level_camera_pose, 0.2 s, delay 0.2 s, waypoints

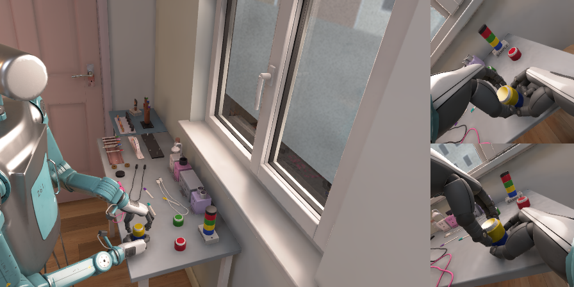R -199 967 943, -6 37 93, 100 0 6, 24, tips 16 20 124, 15 73 125, 6 45 63. L -200 928 947, 0 100 0, -93 0 -38, 51, tips 15 -14 125, 24 -79 125, 7 -80 125. Base. Camera 980, 5 49 87, 99 -11 0
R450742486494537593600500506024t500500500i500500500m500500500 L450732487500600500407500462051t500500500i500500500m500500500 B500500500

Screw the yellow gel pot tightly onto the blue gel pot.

R450742486494538592600499506009t501527492i504475492 L450732486500600500407500462046t500496500i500504500m500503500
